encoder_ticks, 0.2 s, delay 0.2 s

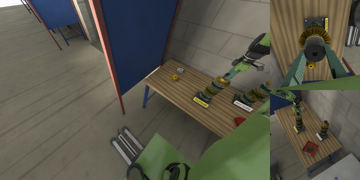R joints -4 30 103 0 47 -95, 813 49 320, 0 0 -100, -99 -15 0, 44. Torso joints 629. Base. Camera -5 244 801, 44 40 -81, 67 -74 0
2006,2391,3220,2048,2581,971,44,629,0,0,2048

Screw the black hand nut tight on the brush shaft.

2007,2390,3221,2049,2581,1409,34,629,0,0,2048
